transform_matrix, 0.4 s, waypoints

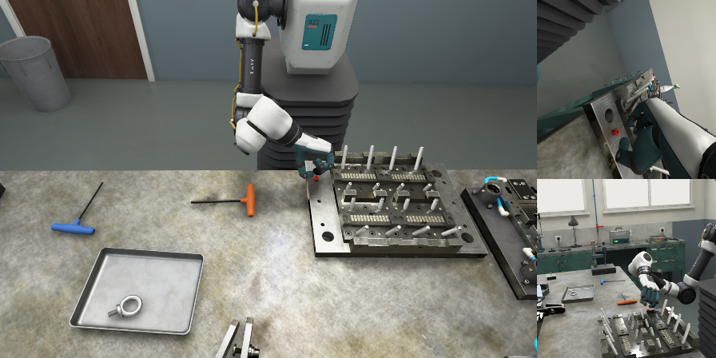R 452 -23 49, 40 23 -89, -33 94 9, 10, tips 18 29 107, 18 65 108, 6 43 74, -10 40 66, -21 39 60. Camera 1022 -208 686, -66 6 -75, 5 100 5
matrix: -0.853 -0.329 0.404 0.452 -0.254 0.940 0.229 -0.023 -0.455 0.093 -0.885 0.049; gripper: 0.010; thumb: 0.018 0.029 0.107; index: 0.018 0.065 0.108; middle: 0.006 0.043 0.074; ring: -0.010 0.040 0.066; little: -0.021 0.039 0.060

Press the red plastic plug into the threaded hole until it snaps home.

matrix: -0.823 -0.373 0.428 0.453 -0.298 0.926 0.232 -0.021 -0.483 0.063 -0.873 0.040; index: 0.018 0.064 0.109; ring: -0.010 0.040 0.065; little: -0.022 0.039 0.060
